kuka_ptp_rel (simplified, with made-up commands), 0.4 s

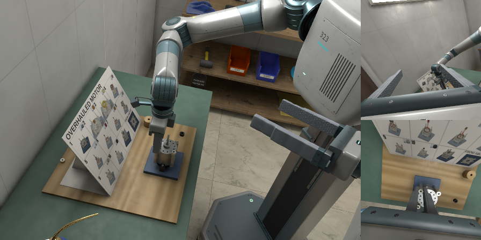R joints 60 34 -77 106 -115 92 98, 553 -149 947, 0 0 -100, -50 -87 0, 15. L joints 30 27 24 143 -85 85 -15, 460 189 1391, 48 -87 -7, -85 -45 -27, 128. Torso joints 875. Base. Camera 840 540 1783, -34 -65 -68, -93 35 13

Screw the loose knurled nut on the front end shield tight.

R: PTP_REL {A1 -4.48, A2 -1.26, A3 6.48, A4 -0.14, A5 -2.83, A6 4.36, A7 37.66}
R: GRIP(12.0)
